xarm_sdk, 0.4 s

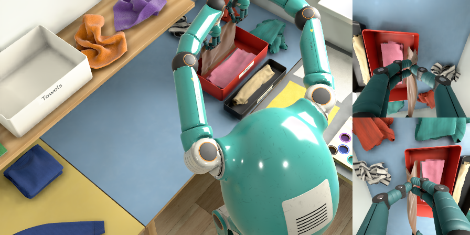R 685 -257 213, 14 7 -99, -92 -37 -15, 0, tips 0 -7 143, 12 7 145, -12 7 145. L 607 -79 210, 14 5 -99, 91 38 15, 0, tips 0 7 143, 12 -8 145, -12 -8 145. Base. Camera -556 604 1614, 52 -23 -82, -46 -89 -4
right.set_servo_cartesian([685.1, -257.4, 213.4, -171.3, 0.7, -68.1])
right.set_gripper_position(0)
right.move_thumb(0.0, -6.7, 143.4)
right.move_index(11.5, 6.6, 145.0)
right.move_middle(-11.5, 7.0, 145.2)
left.set_servo_cartesian([607.3, -79.0, 210.1, 171.5, 0.5, 112.4])
left.set_gripper_position(0)
left.move_thumb(0.0, 7.3, 143.2)
left.move_index(11.5, -7.5, 145.3)
left.move_middle(-11.5, -7.5, 145.2)
base.move(0.0, 0.0, 0.0)

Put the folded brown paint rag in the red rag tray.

right.set_servo_cartesian([669.1, -263.2, 213.1, -173.5, 0.6, -68.1])
right.move_thumb(0.0, -1.2, 140.9)
right.move_index(11.5, 2.5, 143.5)
right.move_middle(-11.5, 1.5, 143.0)
left.set_servo_cartesian([594.9, -84.1, 209.2, 173.3, 0.2, 112.4])
left.move_thumb(0.0, 1.6, 140.9)
left.move_index(11.5, -2.5, 143.0)
left.move_middle(-11.5, -3.3, 143.4)
base.move(-0.2, 0.2, 0.0)
